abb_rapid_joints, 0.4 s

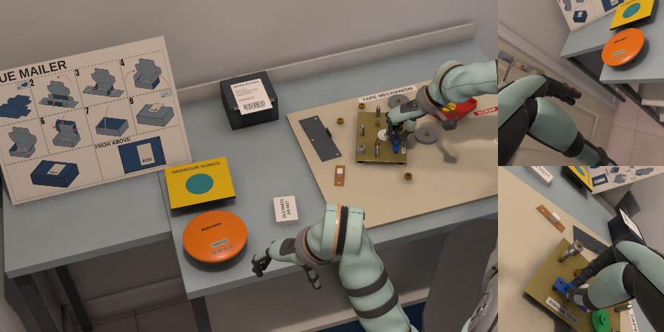R joints -21 62 -1 113 64 -44 17, 340 -423 50, 7 1 -100, 98 20 7, 0, tips 13 33 104, 14 46 106, 6 38 53. L joints 19 -6 -19 131 43 -146 73, 391 102 194, 0 0 -100, -100 0 0, 81, tips 13 10 103, 18 -89 104, 3 -89 105. Torso joints 329. Base. Camera 83 775 1222, 33 -62 -71, -92 -39 -8
T_ROB_R: MoveAbsJ [-20.9,61.6,-0.9,113.4,63.7,-43.7,17.1], vmax, fine, tool0;
T_ROB_R: g_MoveTo 0.0;
T_ROB_R: Set_thumb [12.9,33.0,104.2];
T_ROB_R: Set_index [13.9,46.5,105.6];
T_ROB_R: Set_middle [5.5,37.6,52.6];
T_ROB_L: MoveAbsJ [18.6,-5.9,-18.9,131.0,42.6,-146.0,73.1], vmax, fine, tool0;
T_ROB_L: g_MoveTo 80.6;
T_ROB_L: Set_thumb [12.8,10.3,103.3];
T_ROB_L: Set_index [17.8,-89.0,104.3];
T_ROB_L: Set_middle [3.4,-89.5,105.3];
Set_torso [329.0];
Set_base [0.0,0.0,0.0];

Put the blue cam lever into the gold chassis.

T_ROB_R: MoveAbsJ [-20.5,61.3,-1.3,113.0,63.5,-43.5,16.8], vmax, fine, tool0;
T_ROB_R: Set_thumb [15.9,44.0,101.2];
T_ROB_R: Set_index [15.7,35.9,101.5];
T_ROB_R: Set_middle [5.5,37.0,53.2];
